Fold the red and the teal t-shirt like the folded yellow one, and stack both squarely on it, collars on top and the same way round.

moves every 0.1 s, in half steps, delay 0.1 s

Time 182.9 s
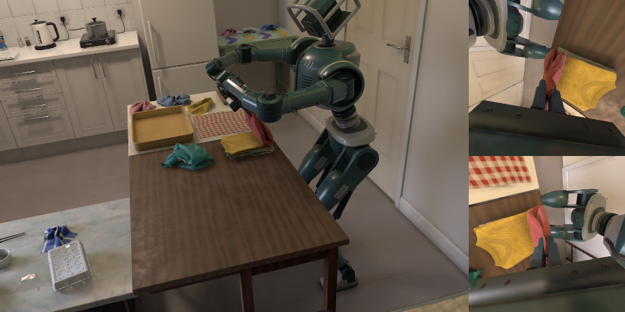C529 R495675685557582498580445524006e497635752 L503675656547582532420555476008e517636576

R480514495503500495500e492498479 L479514493503500495500
R480514495503500495500 L479516493500500494500
R481514493501500496500 L480516495500500494500
R484516494500500494500e493498481 L482516495501500496500
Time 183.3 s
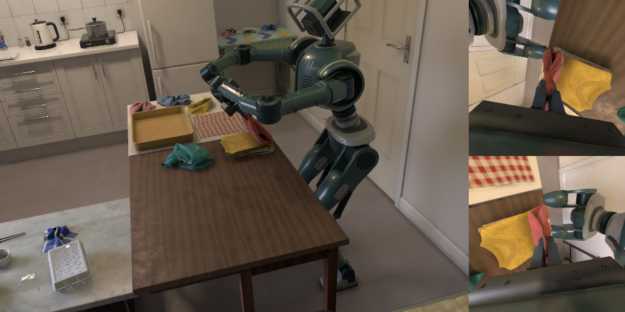C529 R490678684560580500578442523006e496635748 L499678655550580533422559477008e517638577

R484516494502500493500e494494479 L484516494501500496500
R484514494e492494479 L484514494501500496500
R484514496501500496500 L484514496503500495500
R484514496501500496500 L486514495503500495500
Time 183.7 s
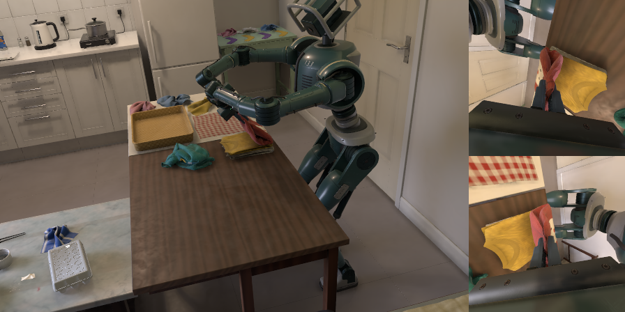C529 R487681683563578501575438523006e495634744 L495681654553578534424561478008e516640579

R486514495501500496500 L489514497501500496500
R489514497501500496500 L489514497501500496500
R491512498501500496500 L489512497501500496500
R491512496 L491512496
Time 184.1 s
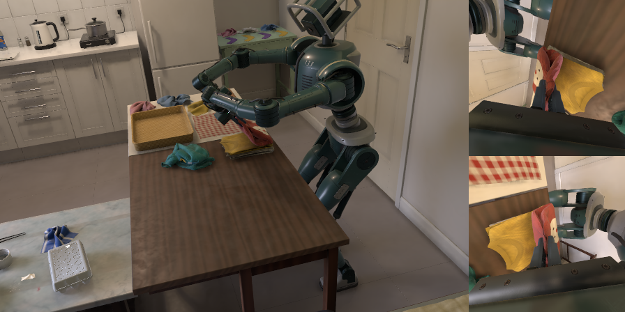C529 R484684682566575501573436522006e494637741 L493684653556575535426564479008e515642581

R493512496501500498500 L493510498501500498500
R493510498501500498500 L493510498501500498500
R496504499501500498500
hold
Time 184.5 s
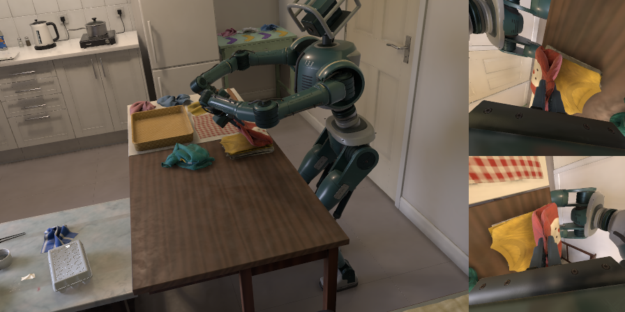C529 R483686682567574502572435522006e493638738 L491686653557574535427566479008e515644582

hold
hold
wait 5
R498504499 L498504499499500498500
R496508499 L493508498
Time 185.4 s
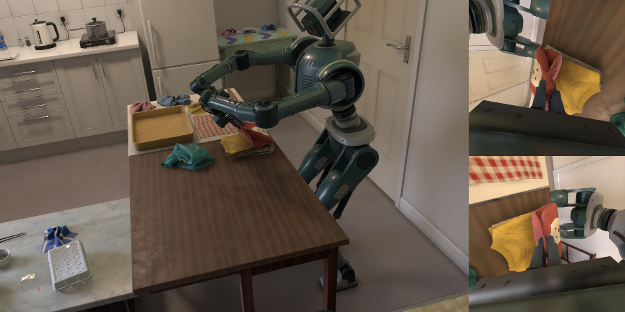C529 R483686682567574502572435522006e493638738 L491686653557574535428566479008e515644582

R491512498501500498500 L491512498
R491514496 L491514498
R491516496 L489516497499500498500
R489518497499500498500 L489516497
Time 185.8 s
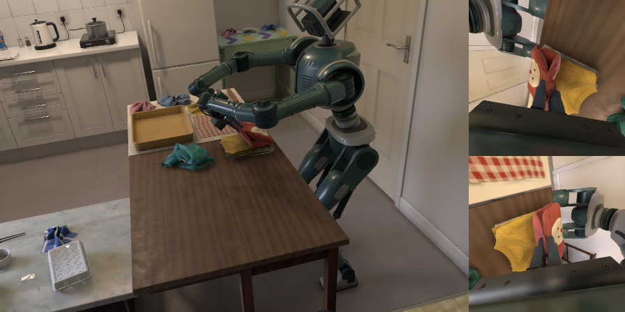C529 R481689681568574502572434521006e493640735 L489689652558574535428566479008e514645584

R487518497 L489518497501500498500
R489520497501500498500 L488520495
R488522495 L488522495499500498500
R489524497 L487524497
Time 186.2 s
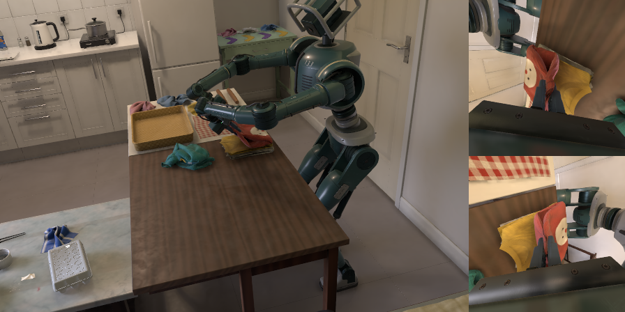C529 R478693680569573502571432521006e493642731 L487693651559573535429567479008e514647586

R489524497501500498500 L487524497499500498500
R489524497 L489524497501500498500
R491524496 L491524496501500498500e497506513
R491524496499500498500 L493524496e497504511
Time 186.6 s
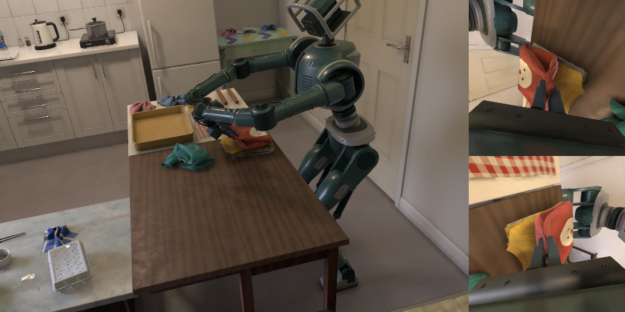C529 R476698680570572503570431520006e493645727 L484698651560572536430569479007e513649590

R493524496 L491522498499500498500
R493524498501500498500 L493524498
R493522498 L493522498501498498500
R493520498501500498500 L495520497
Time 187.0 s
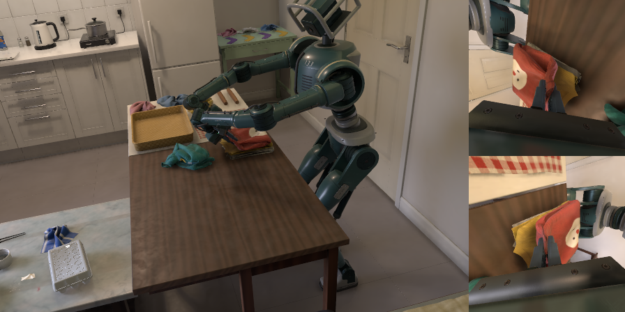C529 R474703679571571503569430520006e494648722 L483703650561571536431570479007e513651593

R495518497 L495518497499500498500
R498518499 L496518499
R498516499 L496516499
R498512499499500498500 L498512501501500498500
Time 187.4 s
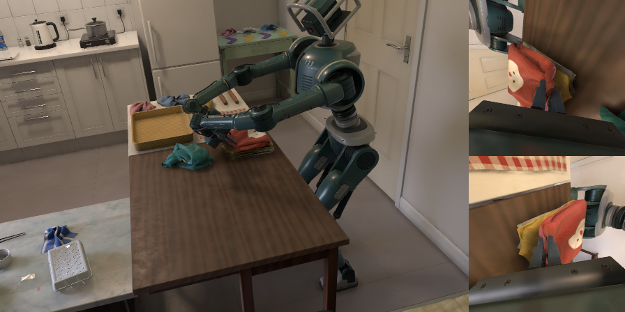C529 R473707679571570503568430520006e494650718 L481706650561570536432570479008e512653595

R498508501 L499508498
L500506500500500500500
hold
hold
hold
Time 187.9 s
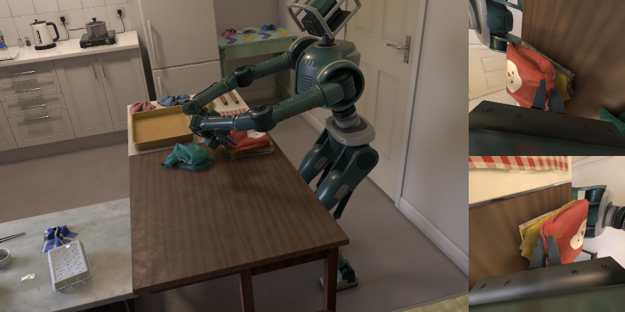C529 R473707679572569503568429520006e495651716 L481707650562569537432571480008e512654596

R500502500
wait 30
L499502498
hold
hold
hold
R496500499501500502500 L497500497499500502500
R491498498499500504500 L493498496497500505500
R489498497500500506500 L490498494497500505500
R489498497500500506500 L490498494499500504500
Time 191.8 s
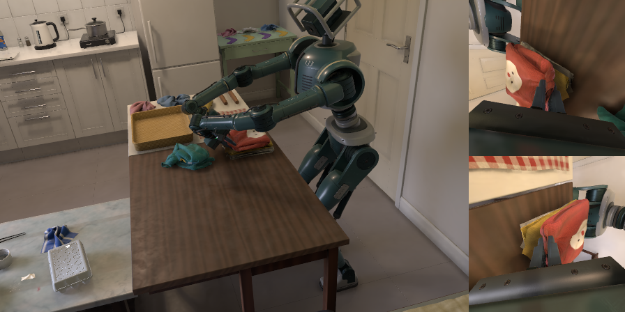C529 R472707678570571503569431521006e495650716 L480707650561571536431569479008e512653596

R493498498 L493498496499500504500
L496500499
hold
hold
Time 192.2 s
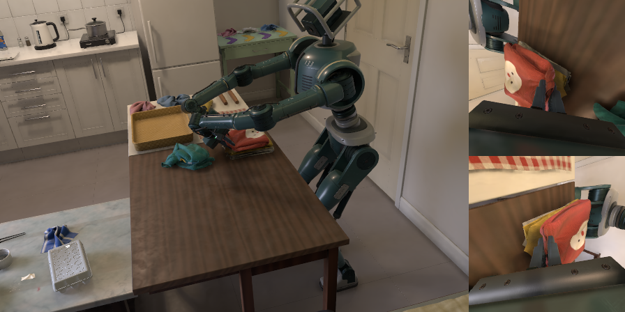C529 R471707678569572503570432521006e495650715 L479707649559572535430568479008e512653596

hold
R500500500500500500506 L500500500500500500497
hold
R500498500500500500510 L500498500500500500505
L502498499
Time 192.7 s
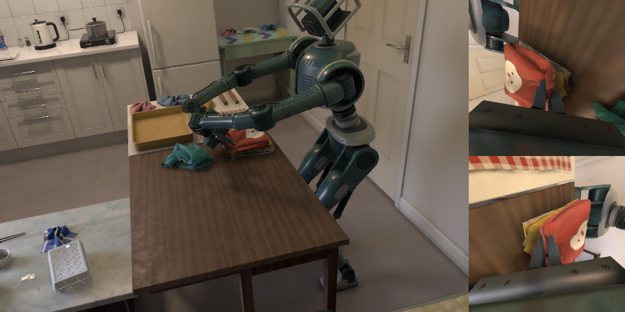C529 R471706678569572503570432521016e495650716 L479707649559572535430568479012e512652596

R500496500500500500496 L502498501
R502496499 L501496502
R502496499498500501507 L501496502502500499507
R501496502 L501496502
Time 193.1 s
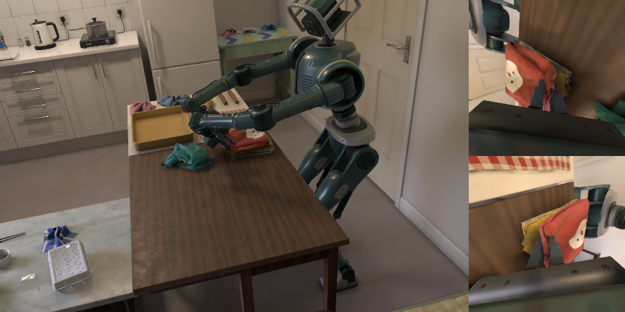C529 R471706678569572503570432521016e494649717 L480706649559572536430568479019e512652595

R501496502500500500506 L502496499500500500503
R500496500500500500500 L500494500
R498496499499500502500 L498494499499500502500
R491496498499500504500 L491496498499500504500
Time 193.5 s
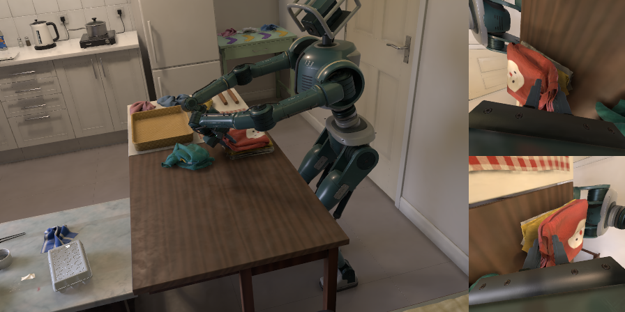C529 R471705678569573502571433521022e494649718 L480705649559573536429568479022e512652594

R487496497498500507500 L486496495498500507500
R484494494498500507500 L482494495498500507500
R479494493498500507503 L480494495498500507503
R477494492498500509500 L478494494498500507500
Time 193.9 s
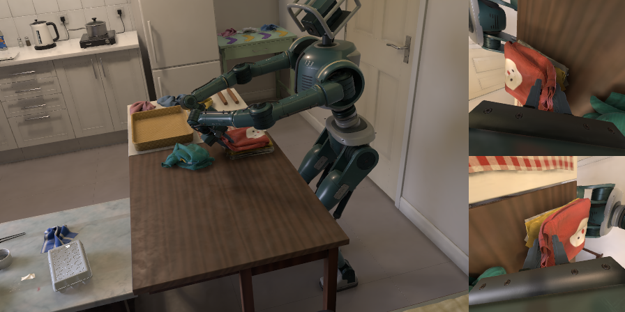C529 R468704677565576501574436522025e494647716 L476704648555576535426564478025e512650595

R478494494498500509500 L478494494498500509500
R478492494497500511500 L478492494497500511500
R477490492495500514500 L476490494495500514500
R475488492495500514500 L473488493495500514500
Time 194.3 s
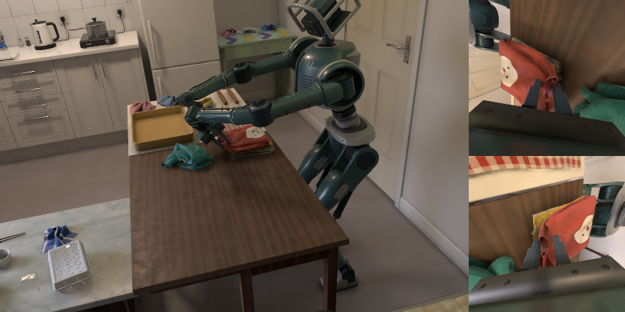C529 R463702676559581499579443524025e494645714 L471702647549581533422557477025e511648596

R475488492495500514500e498478499 L476488494495500514500e496480499
R478486494497500513500 L479486493497500513500e495478495
R481484497497500513503 L483484492497500513500
R484482500495500514500 L487482491495500514500
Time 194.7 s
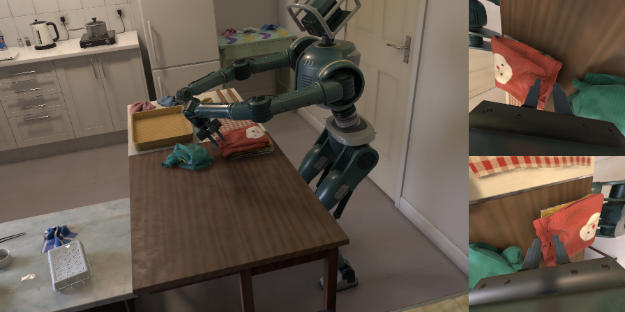C529 R458699674550586497584452525028e493641715 L467699646541586531416549475025e511644595

R486480502494500516500 L489478491494500516503
R488476503494502516500 L493474491496500516500
R491474505496502516500 L495472489496500516500
R491472505495500514500 L495472491495500514500
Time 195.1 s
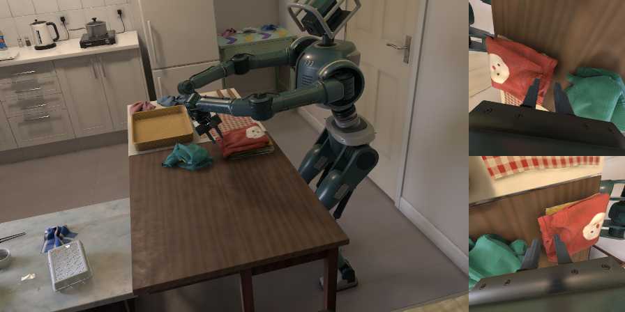C529 R455694675540591494589463526028e492636724 L465694644531591527411538474028e512639589

R491470507495500514500 L496472493495500514500
R492470508495500514500 L496472493497500513500
R493474506497500511503 L498472492497500511503
R497476505498500509500 L498474492496500509500
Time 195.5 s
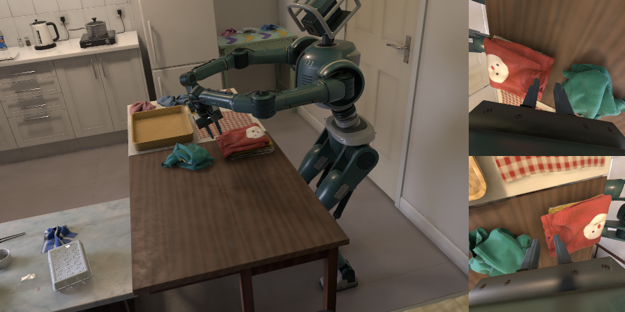C529 R454688676531595491592472527031e493632731 L464688642522594525408528473031e513635584

R497480505498500507500 L498480494498500507500
R499488504497500505500 L499488496499500504500
hold
hold
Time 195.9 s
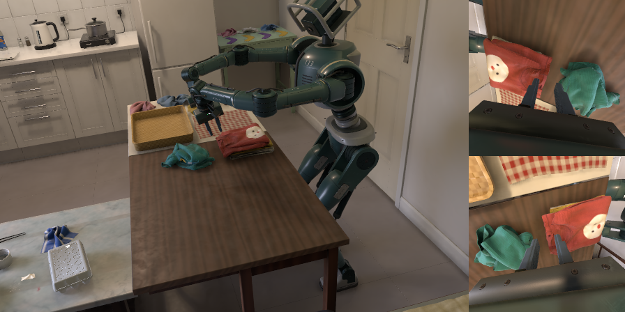C529 R453685677527596490593476527031e493631734 L464685641518595524407525472031e514633583

hold
R498498499501494502500 L501496496499500502500
R493496498500490506503 L504492491497502505503
R491494496499486511500 L505490486497502505500e506482486
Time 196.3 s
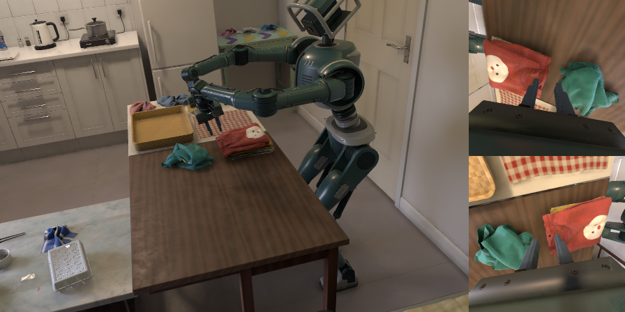C529 R453685677526596491593478531033e493630734 L464684640517596523407523473033e514633582

R489496499499484513503e501488502 L506490486497500503500e508484485
R487496499497484513500e501484504 L506488484495500505500
R487496497497482513500e501488502 L507488481495502505503
R486496495498480515500e501496504 L511488478496502507500
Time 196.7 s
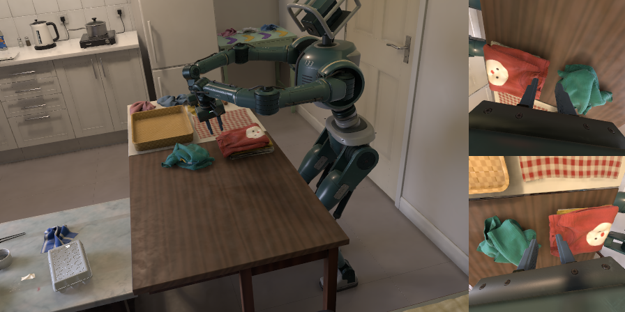C529 R450684677518598492590487543036e493628734 L466682637514597520406519473037e516630578

R486496495498478515505e501496504 L513486478496502507503
R484496496498478515500 L512486476496502507500
R482498495498476517503 L514486475494502508503
R482498495497476519500 L517484472494502508500
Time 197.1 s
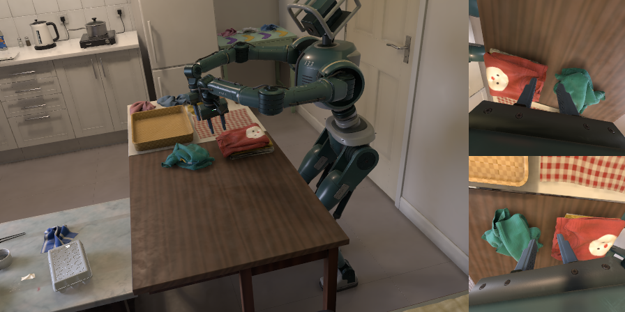C529 R447683675507599493582498557044e493627735 L469679632508598516404512474043e520628572

R482498495497474519503 L519484472494502508503
R480498495497472519500 L521484471494502508500
R479500493497472519503 L521484469494502508504
R478500494496472522500 L522484467494502508500
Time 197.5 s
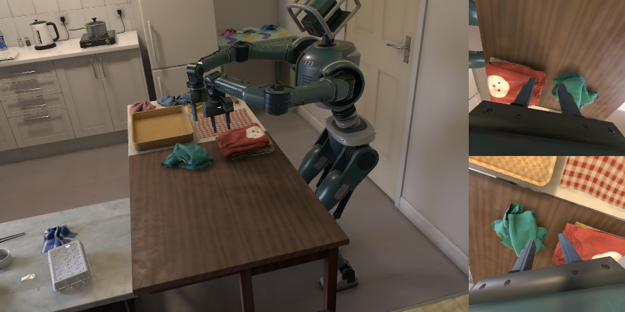C529 R443682674494599491568510572050e493627737 L473676625502599511403505475050e524625565

R477500492498470521500 L526484466494502508500
R475502492501470518500 L528484465494502510500
R475504490507468517500 L528486465496500509500e537486463
R473508491511468516500 L532486464498500507500
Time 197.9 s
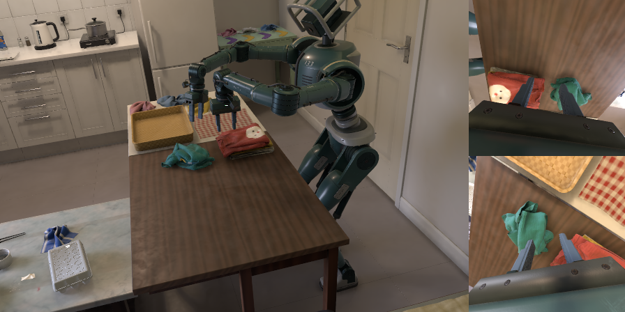C529 R437683672481598490545518588050e493627737 L479672617494600508403496475050e532623558

R472510489510468514503e498494478 L536484463498500507500
R472512489510468514500e499500482 L537484463498500507500
R470512490510468514500e499506482 L539486462498500507500
R472518489510468514500e500510484 L541486462498500507500
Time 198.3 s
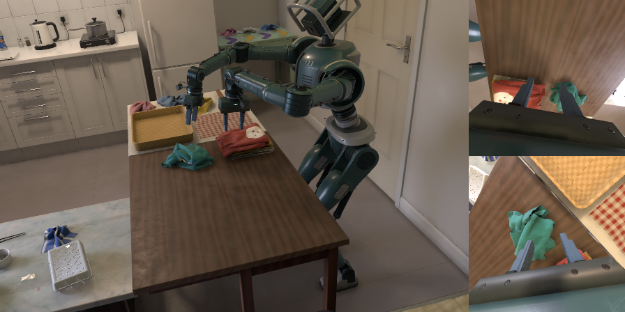C529 R431685670475596492524514596053e493628732 L487669610489599506403491476050e541622550

R472518489510468514500 L541488462500500506500
R475518490510470514500 L542490464499500504500
R477518492508472514500 L542490466497500505500
R481520493508472512503 L543492467497500505500
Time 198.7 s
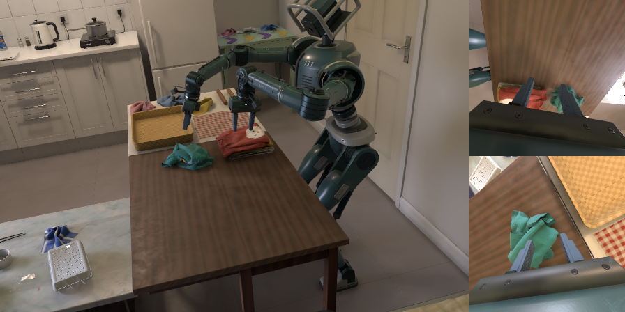C529 R426689668467594492500508600053e493630729 L496667602485599505404486476050e553623543

R484518494507474511500 L542496470498500507500
R486518494507478511500 L540498470500500506500
R490518494507482509500 L536498473500500506500
R493518496504488505500 L537500475498500507500
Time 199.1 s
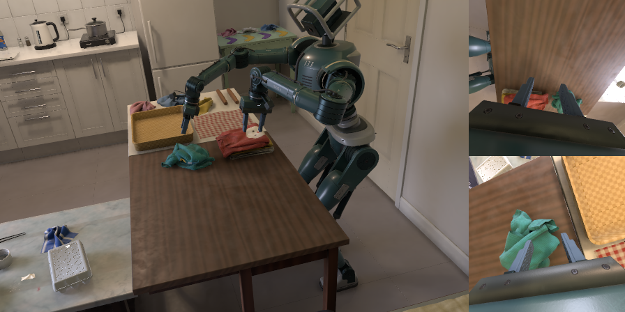C529 R423693667462592491483502599056e492632728 L504666596479598504405481476050e564625538

R493518496503492503500 L537500477498500507500
R495520497502494501500 L535500478497500505500
R495518497501494502500 L532500481497500505500
R496516499501494502500 L529500484497500505500
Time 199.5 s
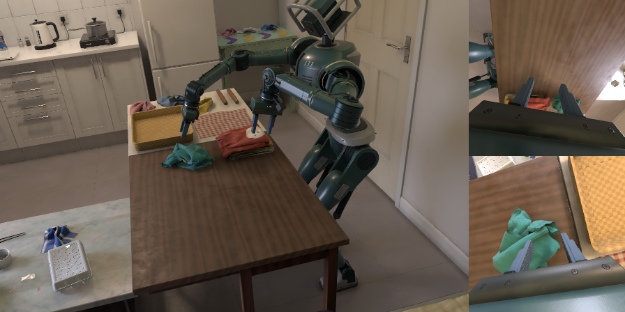C529 R422697666461591491478500597056e492635727 L512666591475597502406476476050e575628536

R498516499502496501500 L525500487499500504500
R499510498 L514500492
hold
L500500500
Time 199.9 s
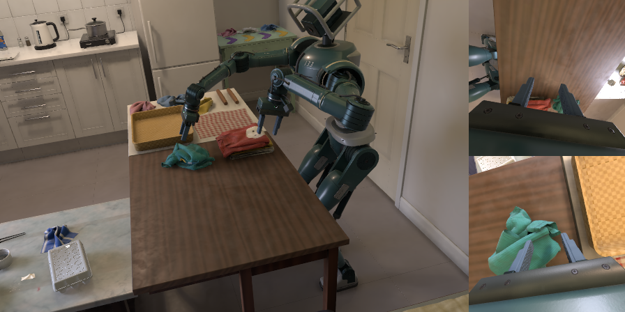C529 R421699666460591491476499597056e492636726 L515666589473596502406474476050e580629535

hold
R500500500498498501500
R498504501496498499500
R498508501493496498497
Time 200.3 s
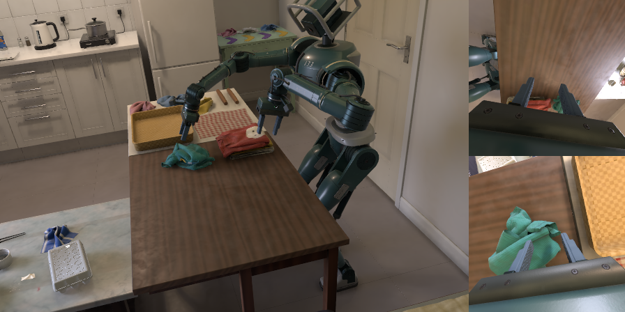C529 R421700666460591489475501597056e492636727 L515666589473596502406474476050e580629535

R498512501489494497500
R496516501486494495500
R494520500484494494500
R494520500482492495500
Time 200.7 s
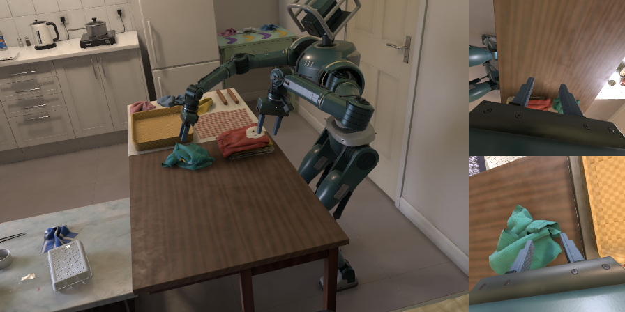C529 R420703666464591479471510595053e493640729 L515666589473596502406474476050e580629535

R496522499481492493500
R496522499481492493497
R496522499484494494500
R495522497488494495496
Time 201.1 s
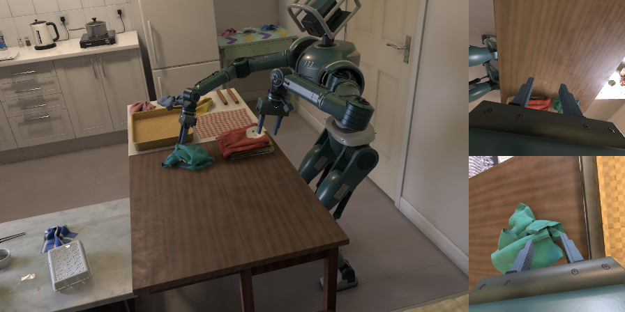C529 R419707666470589466467524591050e493646731 L515666589473596502406474476050e580629535

R496520495491496496500e501514489
R499520496491496498500e500512494
R499518496493498498500
R497514497495498497500
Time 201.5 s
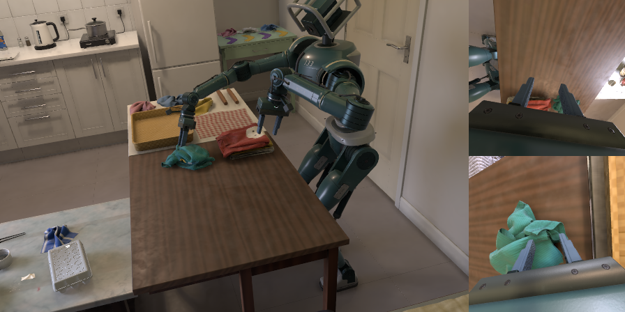C529 R419712665473587459465530588048e494649729 L515666589473596502406474476050e580629535

R499506496
hold
L500500500
hold
hold
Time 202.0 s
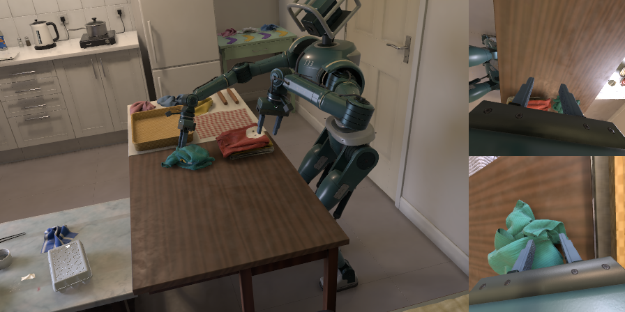C529 R419713665474587458464532588048e494650729 L515666589473596502406474476050e581629535

R499500498500500500494
R501502496500500500488
R500502494
R500502494500500500492
R500502494
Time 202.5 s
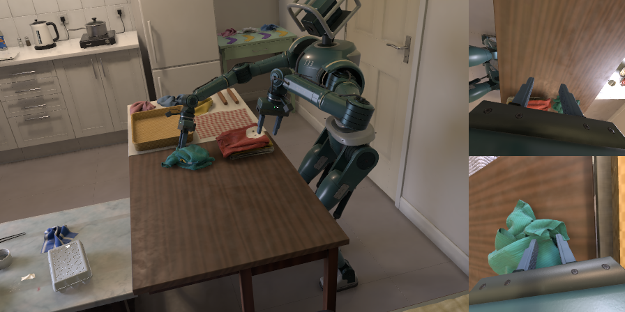C529 R419713664474587458464532588031e494650728 L515666589473596502406474476050e581629535

R502502493500500500494
R502500493
R502500493500500500492
R500498494
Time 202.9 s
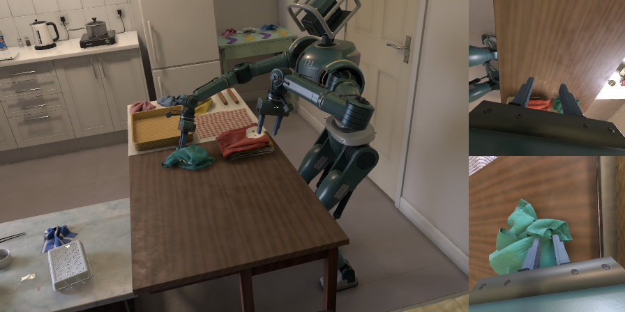C529 R419713662474587458464532588017e494651727 L515666589473596502406474476050e581629535

R500498494500500500495
R502498493
R502498493500500500496
R500498494
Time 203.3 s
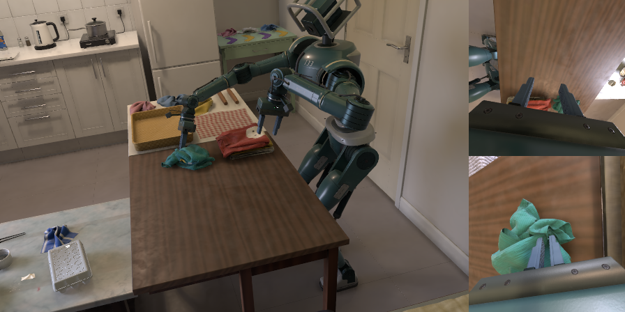C529 R419713661474587458464532588006e494650726 L515666589473596502406474476050e581629535

R501498496500500500504
hold
hold
R500500500500500500497
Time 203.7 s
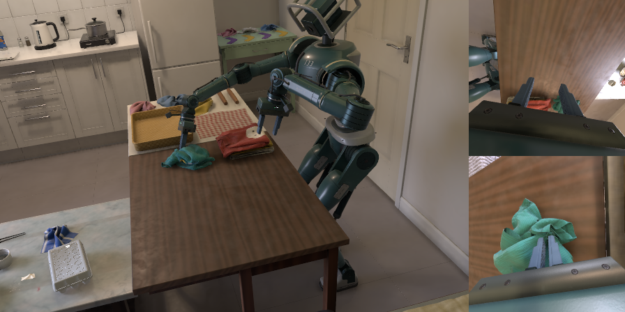C529 R419712660474587458464532588009e494650726 L515666589473596502406474476050e581629535

hold
hold
R500500500500500500506
hold
